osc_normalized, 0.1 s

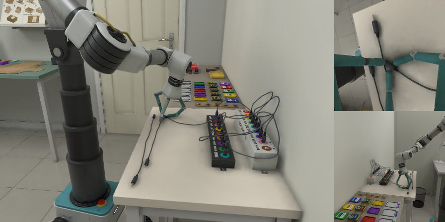R 347 125 -15, -30 20 -93, 78 -51 -36, 21, tips 0 -16 168, 14 8 167, -16 9 167. Base. Camera 611 -817 426, -24 90 -38, 97 25 0

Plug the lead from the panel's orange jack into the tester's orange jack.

[0.000, 0.000, 0.000, 0.000, 0.000, 0.000, 0.81, 0.000, -0.013, 0.000, -0.010, -0.004, 0.002, 0.006, -0.004, 0.002, 0.000, 0.000, 0.000]
